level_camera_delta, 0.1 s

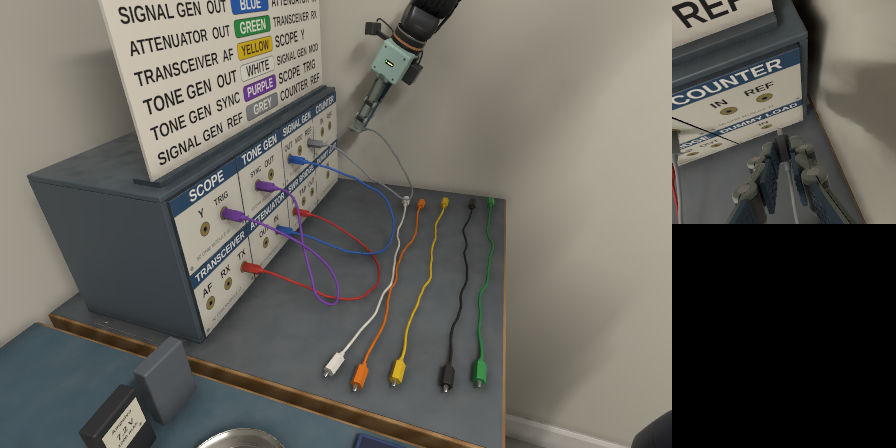R 49 260 869, -44 87 23, 44 -1 90, 14. Camera 440, -1 51 86, 100 3 0

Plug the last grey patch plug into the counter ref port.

R480499507500489500486
